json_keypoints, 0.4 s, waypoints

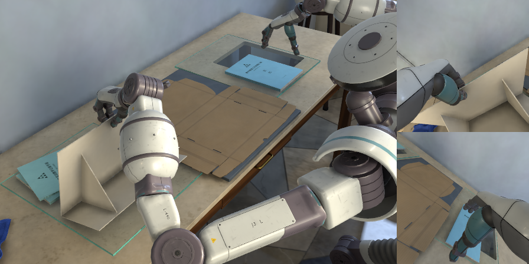R 647 -505 230, 0 0 -100, 100 0 0, 119, tips 21 -14 152, 30 130 154, 6 130 155. L 818 310 290, 29 -2 -96, -96 6 -29, 0, tips 21 -53 152, 28 -70 154, 6 -71 154. Base. Camera -88 1136 1102, 47 -66 -59, -83 -55 -4
{"right": {"points": [647.4, -504.7, 350.0, 577.7, -504.9, 230.1, 716.7, -504.8, 229.9], "thumb": [21.3, -13.5, 151.9], "index": [30.0, 129.6, 153.6], "middle": [5.7, 130.2, 154.5]}, "left": {"points": [783.6, 312.7, 405.3, 808.6, 310.5, 287.5, 827.7, 309.2, 293.3], "thumb": [21.3, -53.1, 152.0], "index": [28.4, -70.2, 153.9], "middle": [6.3, -70.7, 153.7]}, "base": [0.0, 0.0, 0.000]}

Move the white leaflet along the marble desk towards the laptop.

{"right": {"points": [646.3, -504.8, 350.7, 576.8, -504.8, 230.7, 715.8, -504.7, 230.7]}, "left": {"points": [797.6, 334.4, 455.7, 817.8, 335.3, 337.0, 837.1, 335.8, 341.9], "thumb": [24.6, -79.1, 140.0], "index": [28.7, -52.3, 146.5], "middle": [6.7, -61.9, 149.6]}}
